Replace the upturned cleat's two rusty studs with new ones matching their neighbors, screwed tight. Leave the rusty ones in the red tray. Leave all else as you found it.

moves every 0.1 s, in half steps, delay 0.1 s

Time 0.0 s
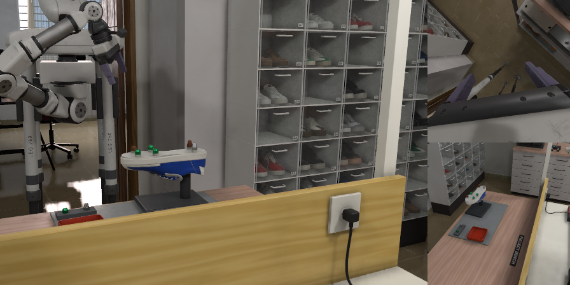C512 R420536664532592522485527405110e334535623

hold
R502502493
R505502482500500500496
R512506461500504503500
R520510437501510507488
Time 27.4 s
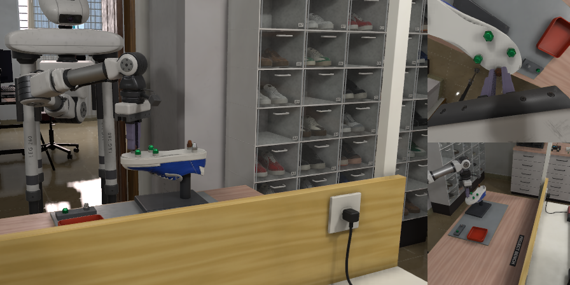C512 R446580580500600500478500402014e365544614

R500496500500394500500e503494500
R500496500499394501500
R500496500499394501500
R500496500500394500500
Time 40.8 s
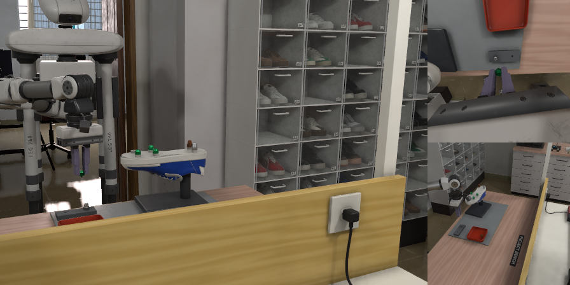C512 R416589563500600500425500434014e346543616

R570430538500466500500
R573434539500466500500
R577440543500466500500
R575446541500466500500
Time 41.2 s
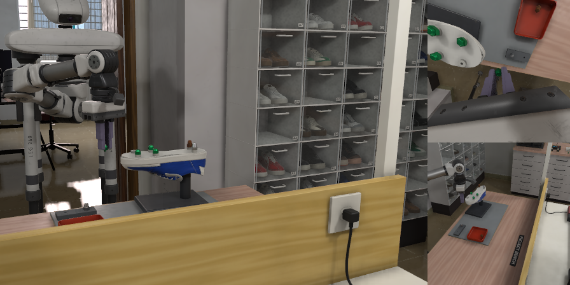C512 R432574572500600500445500417014e359537616

R566460537500464500500
R553476530500464500500
R534496518500466500500
R515510507501462499500
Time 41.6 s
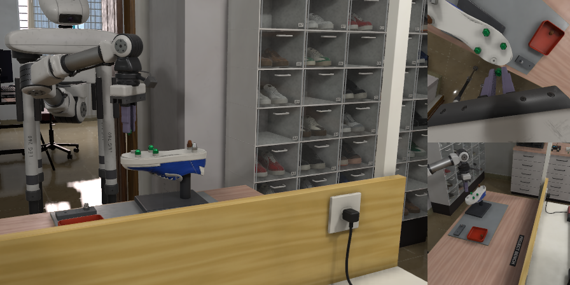C512 R445567579500600500469500405014e368535617

R504512502503444500500
R500508500501422501500
R500504500500408500500
R500504500500402500500
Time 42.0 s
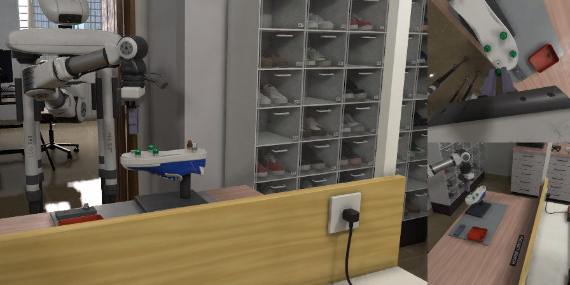C512 R446569580500600500516501401014e369538616

R500504500500400500500
R500504500500400500500
R500504500500400500500
R500506500501400501500e499498501
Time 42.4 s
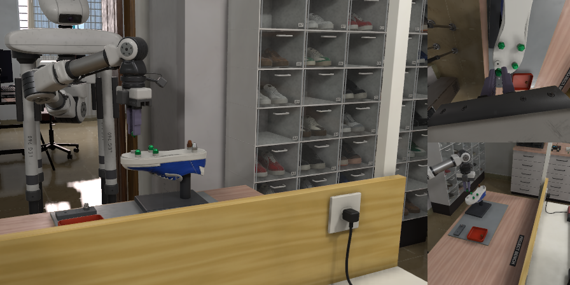C512 R446570579500600500579500439014e369540615

R500504500501398501500
R500502500500398500500
R500504500500400500500
R499506499501400501500
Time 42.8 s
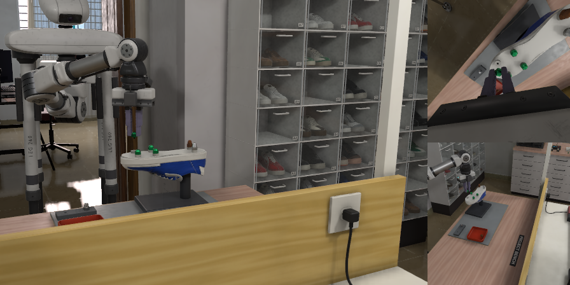C512 R446571580500600500600500510014e368541615

R500504500501398501500
R500504500500402500500
R500504500500420500500
R500504500500440500500
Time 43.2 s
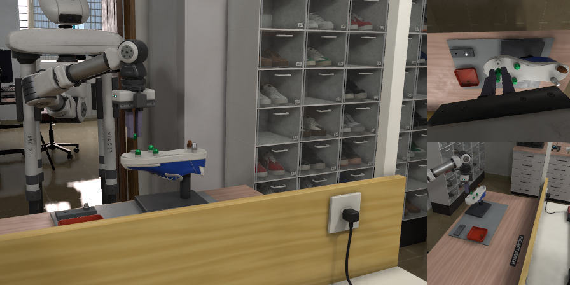C512 R446572580500600500568500574014e369543614

R500502500500466500500
hold
hold
hold
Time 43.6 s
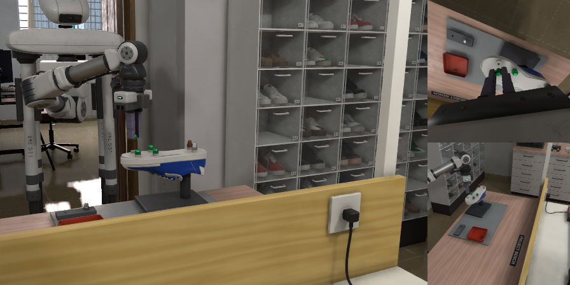C512 R446572579500600500551500586014e369544614

hold
R499508501e497496500
R499518501e490494501
R499528501e487494501
R499532501e486502500
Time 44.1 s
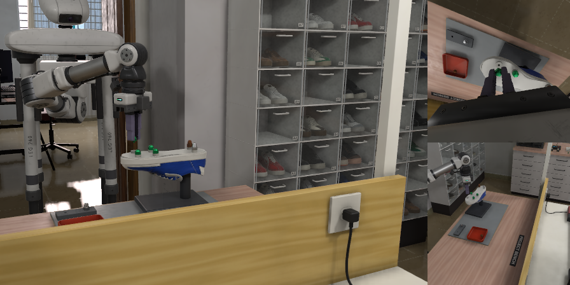C512 R446575580500600500551500586014e367543614

R499526501
R500516500
R500508500
R501506499
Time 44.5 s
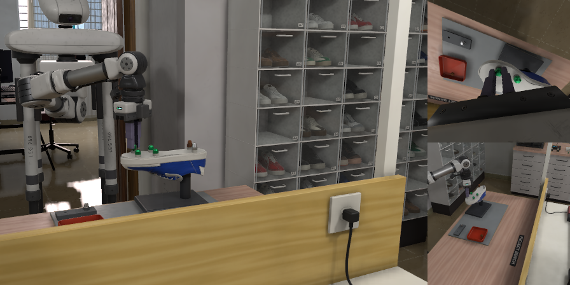C512 R446579580500600501551500586014e366544614

hold
hold
hold
R501506499500528500500
R501506499500560500500
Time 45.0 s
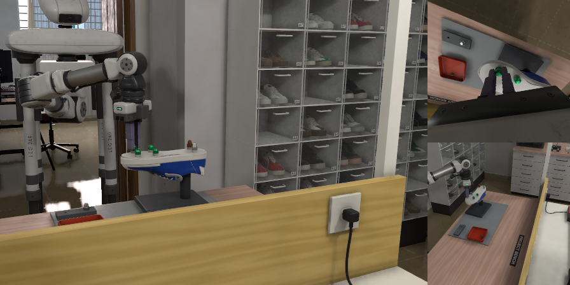C512 R446579580500600501558500582014e366544614

R501506499499584499500
R501506499499602499500
R501506499500610500500
R501506499499612501500
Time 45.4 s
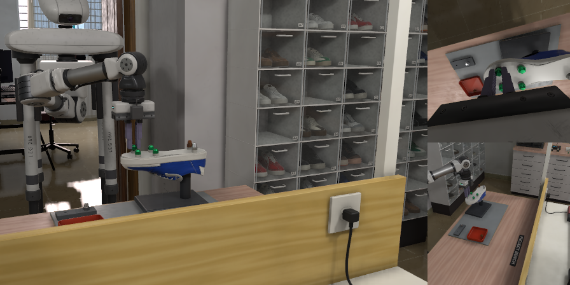C512 R446579580500600501597500525014e365542614

R501506499497612500500
R500506497497612500500
R500506497499612501500
R500506497499612501500
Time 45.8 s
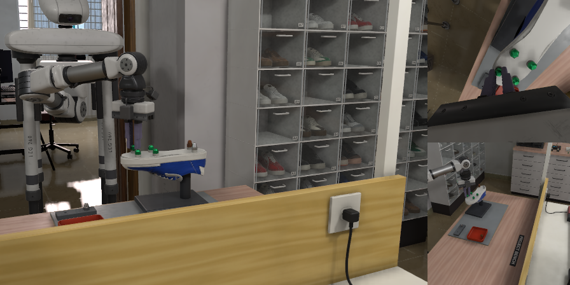C512 R446579580500600501584500445014e365539615

R501506499499612501500
R500506500499610501500
R499506499499610501500
R499506499499612501500
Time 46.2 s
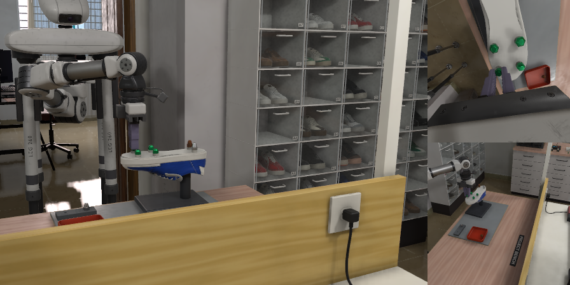C512 R446579580500600501517501401014e365535617

R499506499499612501500
R500504500499612501500e501496501
R500504500499612501500
R500502500499612501500e503500500
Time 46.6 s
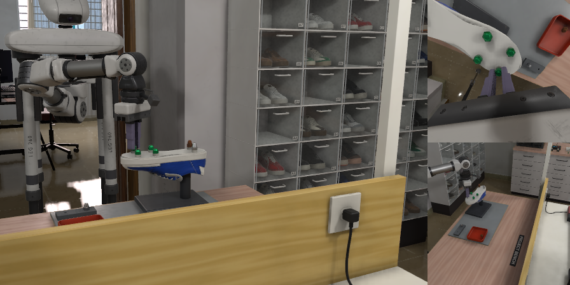C512 R446580580501600500439501421014e365533618

R500502500499612501500e503504497
R500500500499610501500
R500500500499610501500e506496500
R500500500499608501500e503506497
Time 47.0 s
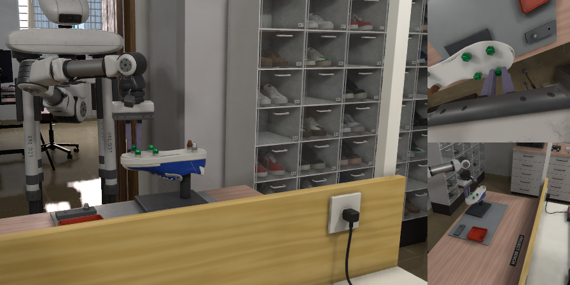C512 R446580580500600500400500492014e365533618

R500500500500592500500
R500498500500568500500
R500498500500538500500
R500498500500514500500
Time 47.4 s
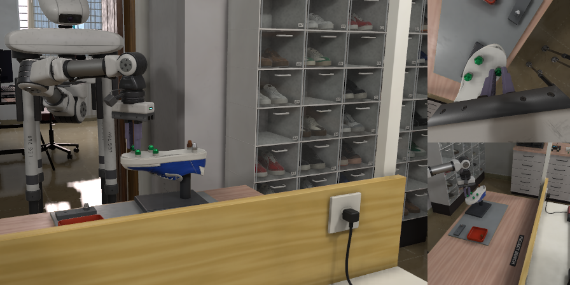C512 R446580580500600500409500542014e365532618

hold
hold
R500498500500500500512
hold
hold
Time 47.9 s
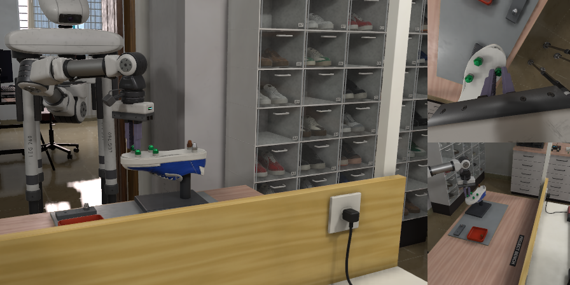C512 R446579580500600500410500543022e365532618

hold
R500502500500484500500
R500502500500458500500
R500500500501432501500
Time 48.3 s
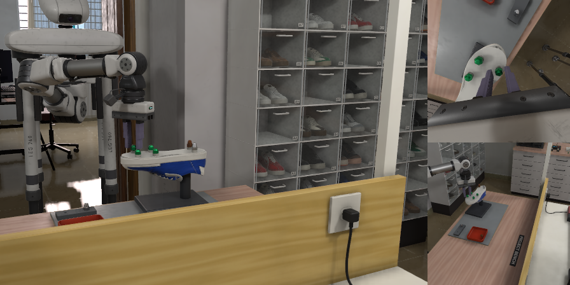C512 R446579580500600500405500530026e365533618

R500500500501412501500
R500502500500400500500
R500502500500396500500
R500500500500394500500
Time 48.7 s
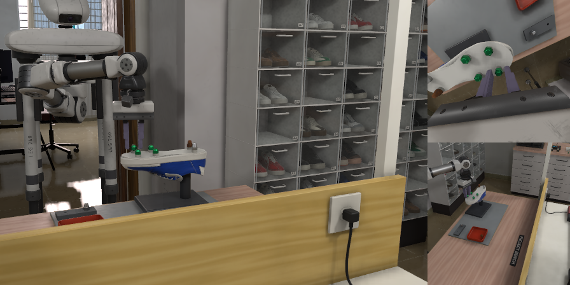C512 R446580580500600500408500460026e365537616

R500500500500394500500
R501500499500396500500
R500500500500396500500
R500500500500394500500
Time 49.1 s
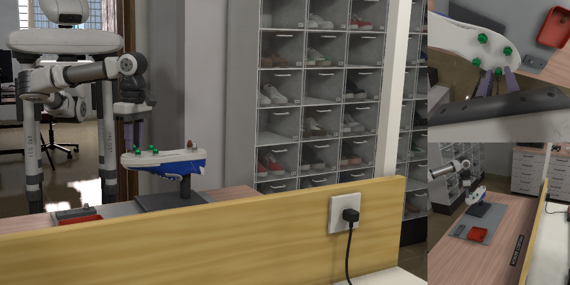C512 R446579580500600500463500407026e365540615

R500500500501394501500
R500500500501396501500
R500500500500396500500
R500500500500396500500
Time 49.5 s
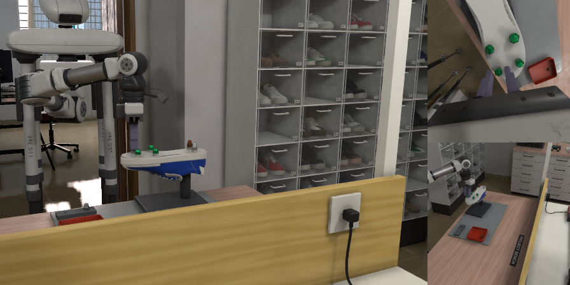C512 R446580580500600500540500408026e365543614

R500500500501396501500
R501502501501394501500e500504500
R500502500500394500500e497492503
R499500499500396500500
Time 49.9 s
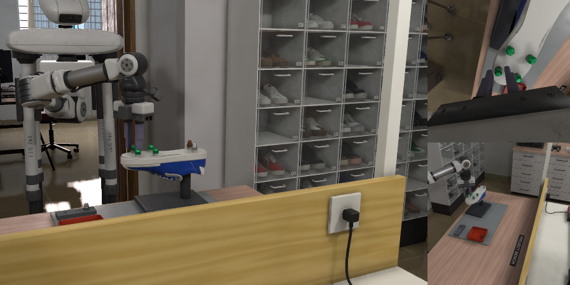C512 R446580580500600500593500464026e365543614

R500498500501396501500
R501500501501402501500
R500502500500412500500
R499500499500430500500
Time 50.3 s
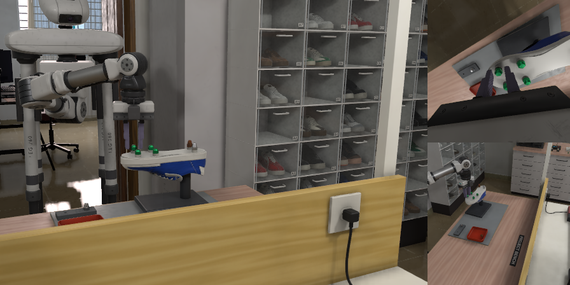C512 R446580580500600500594500535026e366545614

R500500500500452500500
R501500501500472500500
R500500500500488500500
hold
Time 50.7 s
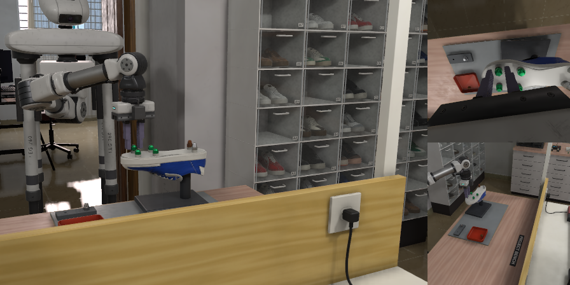C512 R446580580500600500582500557026e366546613

hold
R500500500500500500474
hold
hold
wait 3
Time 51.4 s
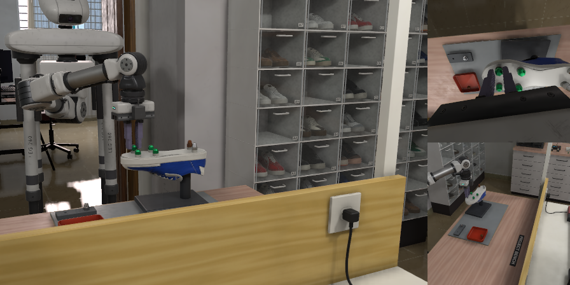C512 R446580580500600500582500557014e366546613

hold
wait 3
R500502500500528500500e496474507
R500502500500560500500
R500502500500586500500
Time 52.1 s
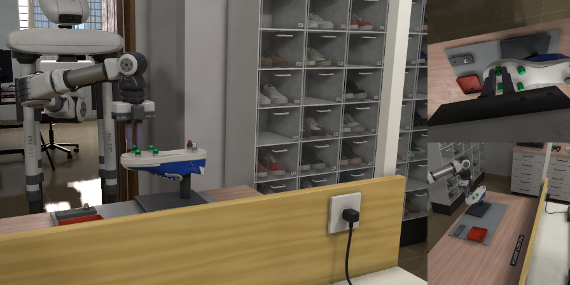C512 R446580580500600500593500538014e365542614

R500502500500602500500
R500502500500608500500
R500502500500610500500
R500502500499610499500
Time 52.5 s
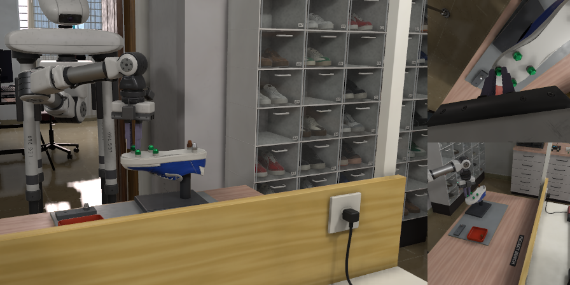C512 R446580580500600500592501461014e365539615

R500502500499610499500
R500502500499610499500
R500502500499610499500
R501502499497610500500
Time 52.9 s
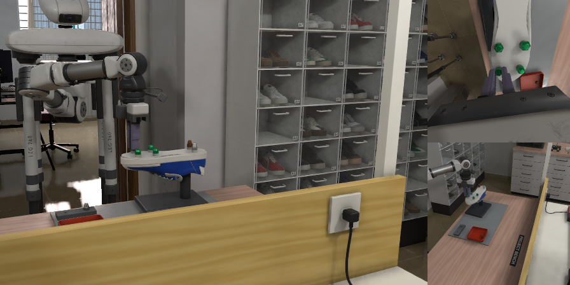C512 R446580580500600501534501406014e365536617

R501502499499610501500
R501502499497608500500
R501502499497608500500e498492504
R501502499499610501500e503500500
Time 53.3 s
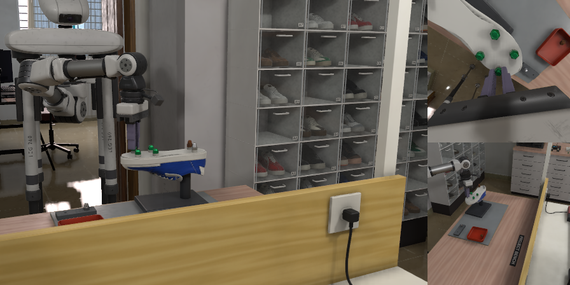C512 R446580580500600501455501411014e365533618

R501502499499610501500e500508497
R501502499497610500500
R501502499497610500500e499496501
R501502499499610501500e500506497
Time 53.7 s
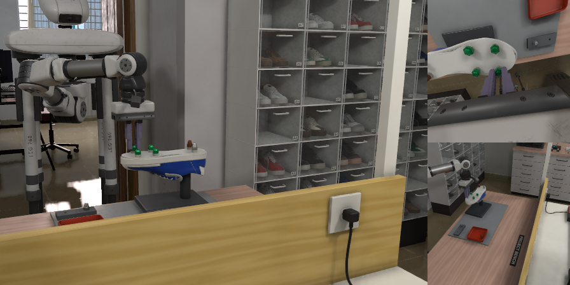C512 R446580580500600501404500473014e365533618

R500502497499610501500
R500502497499610501500e501494504
R500502497499608501500e501504499
R500502497499590501500
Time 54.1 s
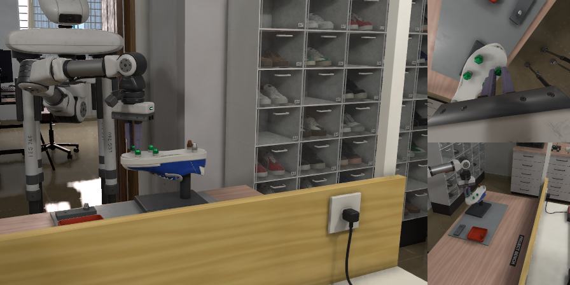C512 R446580580500600501414500551014e365533618

R499502499499568501512
R499502499499538501500
R499502499499514501500
hold
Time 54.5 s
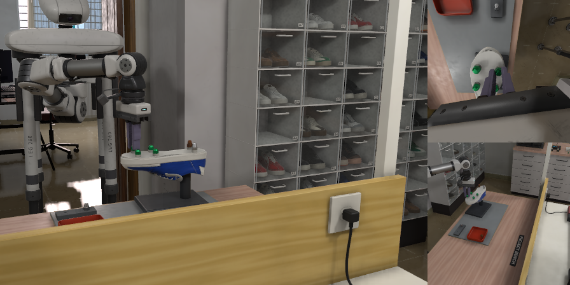C512 R446580580500600501436500576025e365532618

hold
hold
R500500500500494500500
R500500500500472500500
R500500500500446500500
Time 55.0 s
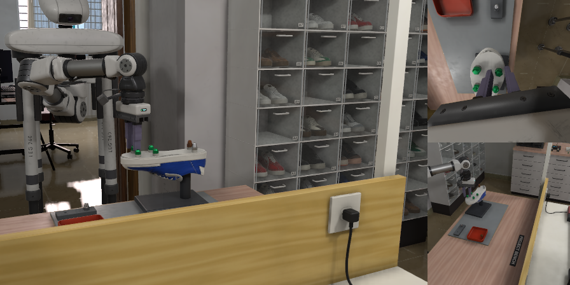C512 R446580580500600500432500574026e365532618

R500500500500420500500
R500500500501404501500
R500500500501396501500
R501500501500396500500
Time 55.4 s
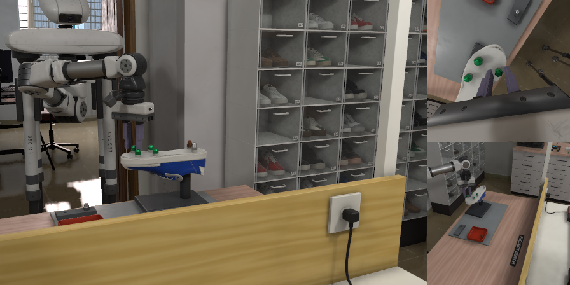C512 R446580580500600501402499521026e365536617

R501500499500396500500
R500500500500394500500
R500500500500394500500
R500500500500396500500
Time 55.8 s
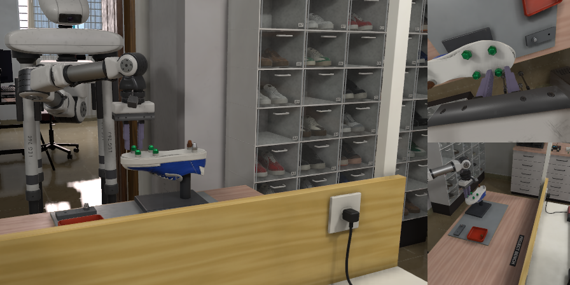C512 R446580580500600500417500445026e365539615

R500500500500396500500
R500500500501394501500
R500500500501394501500
R501500501500396500500
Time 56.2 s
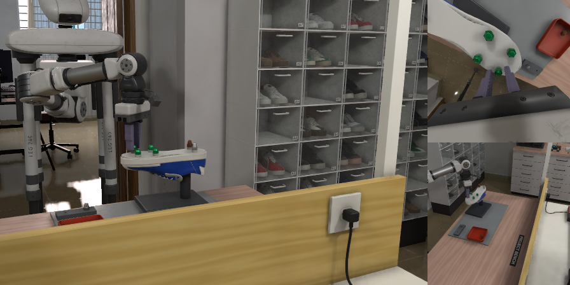C512 R446580580499600500480500402026e365542614

R500500500500396500500
R500500500500396500500
R500500500501396501500e501496501
R500500500501394501500
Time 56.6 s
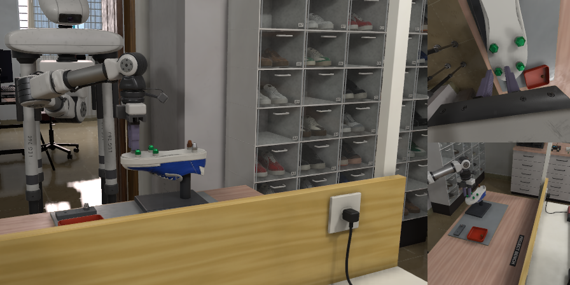C512 R446580580500600500555500416026e365544614

R500500500500394500500
R500502500501398499500
R500500500501408501500
R500498500501420501500e504494502
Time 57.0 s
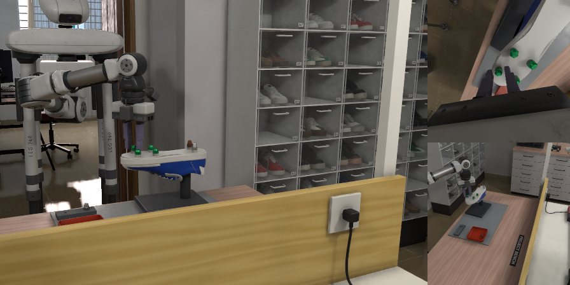C512 R446580580500600500598500478026e366545613

R500500500500442500500e497480506
R499500499500462500500
R500500500500480500500
hold
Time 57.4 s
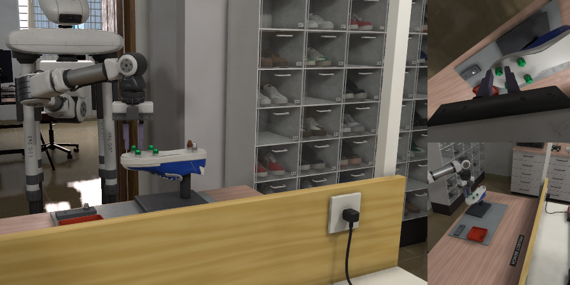C512 R446580580500600500599500517026e365543614

hold
R500500500500500500474
hold
hold
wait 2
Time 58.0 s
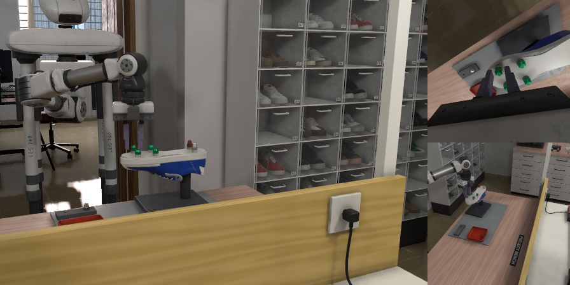C512 R446580580500600500598500518016e365543614

hold
hold
hold
R500500500500528500500
R500500500500560500500
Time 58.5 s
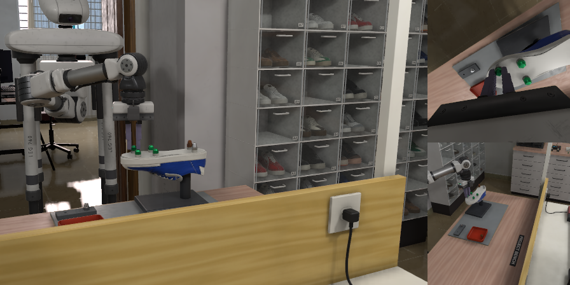C512 R446580580500600500599500510014e365543614

R500500500500586500500
R500500500499600499500
R500500500499608499500
R500500500500610500500
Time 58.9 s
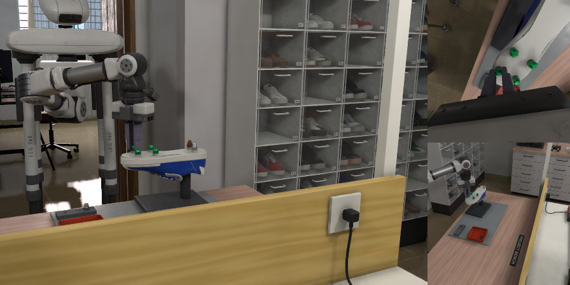C512 R446580580500600501582501443014e365540615

R500500500497610500500
R500500500497610500500
R501500499500610500500
R501500499497610500500
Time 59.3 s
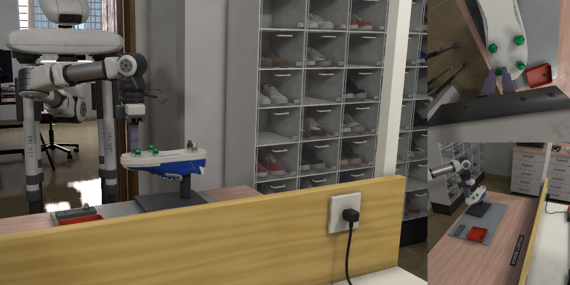C512 R446580580500600501514501401014e365537616

R501500499497610500500
R501500499497610500500
R501500499497610500500e500494503
R501500499497610500500
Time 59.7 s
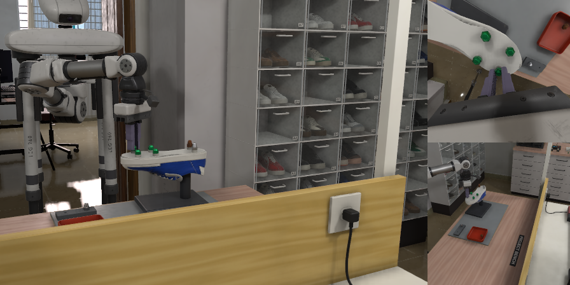C512 R446580580500600501436501423014e365534617

R501500499497610500500e500494503
R501500499499610501500e501504499
R500500497499610501500
R500500497497610500500e500494503
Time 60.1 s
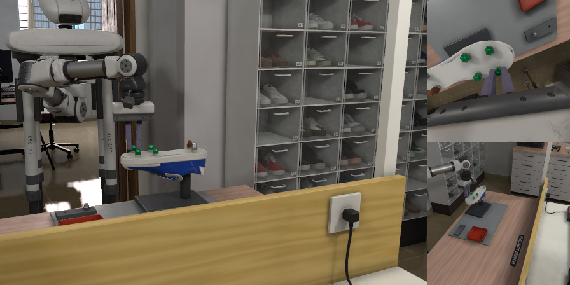C512 R446580580500600501400500494014e365533618

R500500497499610501500e499506499
R500500497499610501500
R500500497499610501500e500494503
R499500499499606501500e501504499
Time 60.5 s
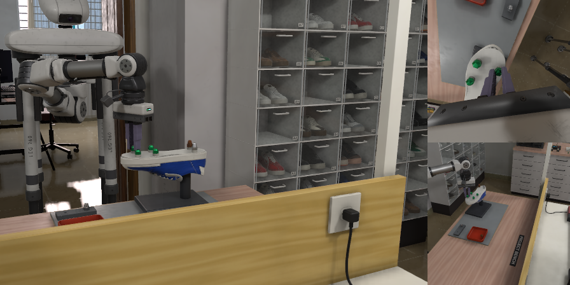C512 R446580580500600501428500569014e365533618

R499500499499590501500
R499500499499568501512
R499500499499538501500
hold
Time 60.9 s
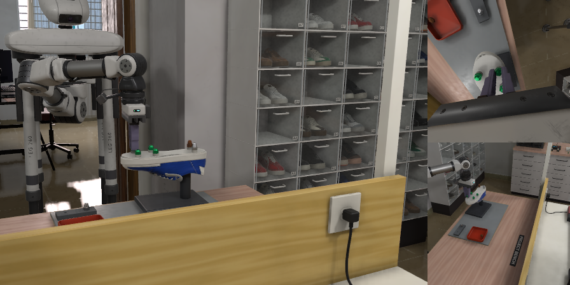C512 R446580580501600501471499596014e365533618

R499500499499502501500
hold
hold
R500500500500494500500
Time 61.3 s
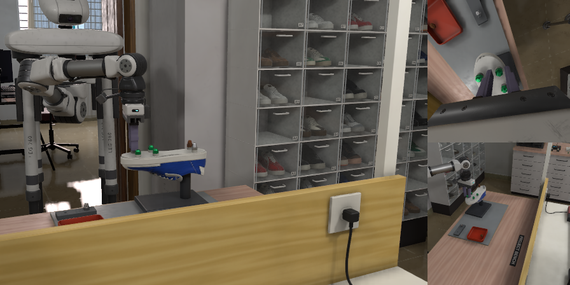C512 R446580580500600500472500596026e365532618

R500500500500472500500
R500500500500444500500
R500500500501416501500
R500500500501398501500
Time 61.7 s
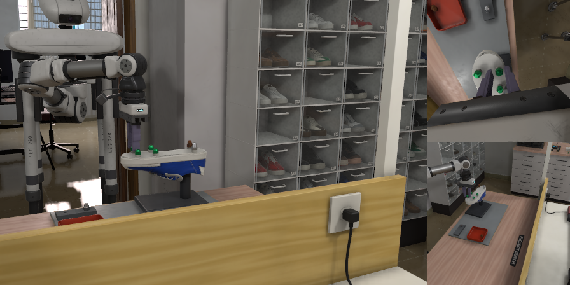C512 R446580580500600500438500578026e365534617

R501500501500390500500
R500500500500390500500
R500500500500390500500
R500502500500390500500
